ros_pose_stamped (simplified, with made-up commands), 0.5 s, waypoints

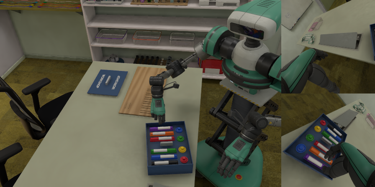R 516 -172 142, -12 -17 -98, 58 79 -20, 22, tips 15 28 125, 24 65 125, 7 65 126, -10 40 63, -22 39 55. L 552 294 246, 1 0 -100, -100 0 -1, 96, tips 15 12 123, 21 -106 124, 4 -106 125, -13 -107 122, -28 -104 102. Base. Camera 1216 642 1196, -45 -63 -63, -78 62 -6
right_pose: {position: {x: 0.5156, y: -0.1722, z: 0.1423}, orientation: {x: -0.312, y: -0.945, z: 0.098, w: 0.030}}
right_gripper: {position: 0.0217}
right_thumb: {thumb_x: 0.0151, thumb_y: 0.0284, thumb_z: 0.1248}
right_index: {index_x: 0.0236, index_y: 0.0648, index_z: 0.1255}
right_middle: {middle_x: 0.0067, middle_y: 0.0653, middle_z: 0.1257}
right_ring: {ring_x: -0.0100, ring_y: 0.0405, ring_z: 0.0631}
right_little: {little_x: -0.0218, little_y: 0.0391, little_z: 0.0554}
left_pose: {position: {x: 0.5518, y: 0.2939, z: 0.2459}, orientation: {x: -0.707, y: 0.707, z: -0.005, w: 0.003}}
left_gripper: {position: 0.0960}
left_thumb: {thumb_x: 0.0150, thumb_y: 0.0120, thumb_z: 0.1231}
left_index: {index_x: 0.0211, index_y: -0.1057, index_z: 0.1242}
left_middle: {middle_x: 0.0040, middle_y: -0.1062, middle_z: 0.1253}
left_ring: {ring_x: -0.0125, ring_y: -0.1069, ring_z: 0.1215}
left_little: {little_x: -0.0281, little_y: -0.1044, little_z: 0.1022}
base: {forward: 0.0000, left: 0.0000, turn_left: 0.000}

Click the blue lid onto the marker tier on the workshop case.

right_pose: {position: {x: 0.5157, y: -0.1722, z: 0.1529}, orientation: {x: -0.316, y: -0.943, z: 0.100, w: 0.032}}
right_gripper: {position: 0.0226}
right_thumb: {thumb_x: 0.0151, thumb_y: 0.0281, thumb_z: 0.1248}
right_index: {index_x: 0.0236, index_y: 0.0651, index_z: 0.1255}
right_middle: {middle_x: 0.0067, middle_y: 0.0660, middle_z: 0.1258}
right_ring: {ring_x: -0.0100, ring_y: 0.0405, ring_z: 0.0663}
right_little: {little_x: -0.0218, little_y: 0.0392, little_z: 0.0592}
left_pose: {position: {x: 0.5520, y: 0.2938, z: 0.2460}, orientation: {x: -0.707, y: 0.707, z: 0.000, w: 0.000}}
base: {forward: 0.0001, left: 0.0000, turn_left: 0.000}
